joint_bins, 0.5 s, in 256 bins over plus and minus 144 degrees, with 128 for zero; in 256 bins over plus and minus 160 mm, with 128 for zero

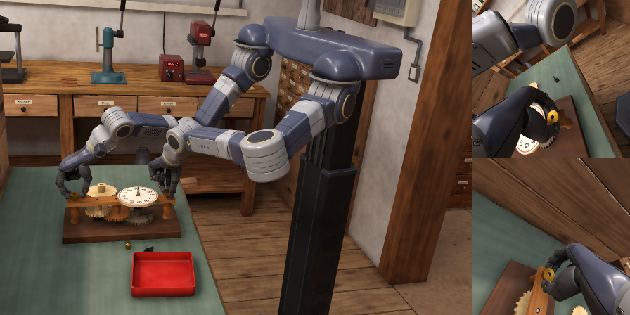R joints -6 46 -19 61 -12 -79 45, 656 -107 121, 0 0 -100, 92 -38 0, 22, tips 16 28 124, 24 65 125, 6 64 125, -10 40 63, -21 39 57. L joints 24 76 -103 94 88 -43 -21, 403 -52 121, 0 0 -100, -6 100 0, 21, tips 15 -29 124, 24 -64 125, 6 -66 126, -10 -40 61, -21 -39 55. Torso joints 694. Base. Camera 870 1187 777, -44 -81 -38, -89 45 9

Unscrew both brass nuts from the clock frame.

136 127 128 130 151 135 88 17 127 130 128 128 127 128 128 127 127 128 128 125 128 128 126 127 121 130 138 87 114 185 16 129 126 127 127 130 127 128 129 127 128 127 126 128 127 126 127 128 128 128
